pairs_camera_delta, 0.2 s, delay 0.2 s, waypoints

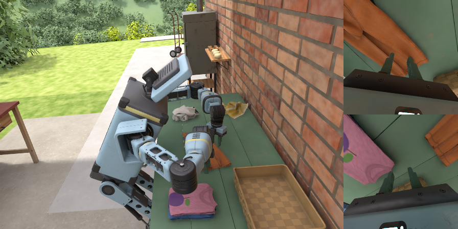R 177 269 1263, 19 88 43, 35 -48 81, 38. L 261 168 1495, 4 89 46, 73 28 -62, 36. Base. Camera 1717, -9 -89 -45

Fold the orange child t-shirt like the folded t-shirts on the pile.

R: position x=+2 y=+0 z=+45 rotation rx=-2.1 ry=-10.0 rz=-8.2 grip=-1 | L: position x=+20 y=+12 z=-28 rotation rx=+0.0 ry=+10.7 rz=+7.1 | base forward=+0 left=+0 turn_left=+0.0
